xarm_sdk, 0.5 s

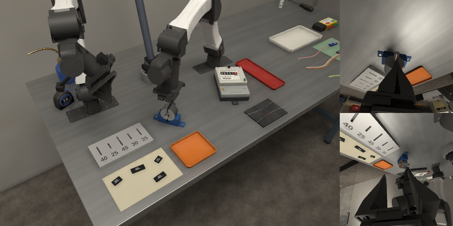R 226 -272 182, 24 57 -78, -94 35 -4, 56. L 254 -48 77, 8 -9 -99, 79 62 1, 0. Camera 870 -440 731, -61 37 -70, 52 85 1
right.set_servo_cartesian([225.9, -272.5, 181.9, -177.2, 38.3, -108.7])
right.set_gripper_position(633)
left.set_servo_cartesian([254.2, -48.0, 77.3, 179.4, 6.9, 128.1])
left.set_gripper_position(0)

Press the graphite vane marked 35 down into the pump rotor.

right.set_servo_cartesian([225.8, -272.4, 181.8, -177.3, 38.3, -108.8])
right.set_gripper_position(632)
left.set_servo_cartesian([257.2, -53.5, 85.7, 179.6, 8.2, 128.1])
